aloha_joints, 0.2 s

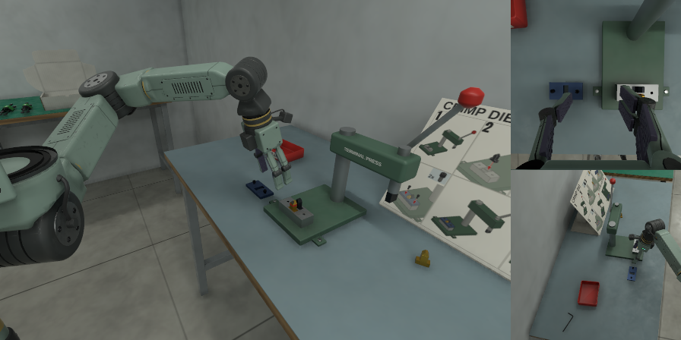R joints -49 108 73 116 79 87 -53, 685 -114 95, 27 -8 -96, -32 -95 -1, 77. Torso joints 537. Base. Camera 211 -467 416, 67 58 -47, 65 -76 -1
[-0.853, 1.886, 1.276, 2.028, 1.386, 1.515, -0.917, 0.64, 0.537, 0.000, 0.000, 0.000]

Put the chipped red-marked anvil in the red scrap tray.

[-0.832, 1.903, 1.229, 2.171, 1.507, 1.442, -1.105, 0.31, 0.536, 0.000, 0.000, 0.000]
